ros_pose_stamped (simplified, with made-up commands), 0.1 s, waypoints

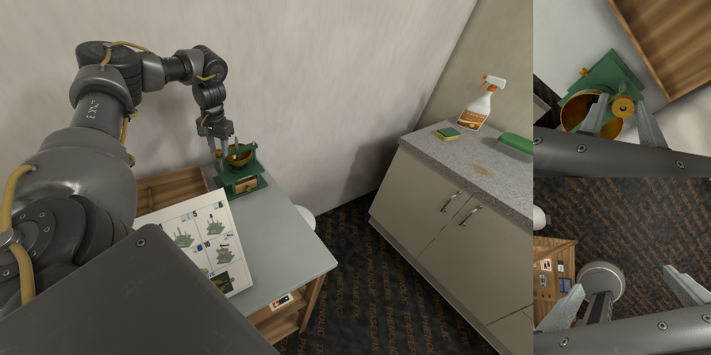R 517 -366 1165, 0 0 -100, 0 -100 0, 110. L 491 616 1009, 0 0 -100, -30 95 0, 38. Base. Head 42 44. Camera 111 55 1519, 53 48 -70, 67 -74 0
right_pose: {position: {x: 0.5165, y: -0.3659, z: 1.1649}, orientation: {x: -1.000, y: 0.000, z: 0.000, w: 0.000}}
right_gripper: {position: 0.1100}
left_pose: {position: {x: 0.4915, y: 0.6159, z: 1.0089}, orientation: {x: 0.150, y: -0.989, z: 0.000, w: 0.001}}
left_gripper: {position: 0.0382}
base: {forward: 0.0000, left: 0.0000, turn_left: 0.000}
head: {pan: 0.733, tilt: 0.768}

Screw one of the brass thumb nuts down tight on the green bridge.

right_pose: {position: {x: 0.5156, y: -0.3658, z: 1.1648}, orientation: {x: -1.000, y: 0.000, z: 0.000, w: 0.000}}
left_pose: {position: {x: 0.4916, y: 0.6163, z: 1.0095}, orientation: {x: 0.587, y: -0.809, z: 0.001, w: 0.001}}
head: {pan: 0.724, tilt: 0.768}
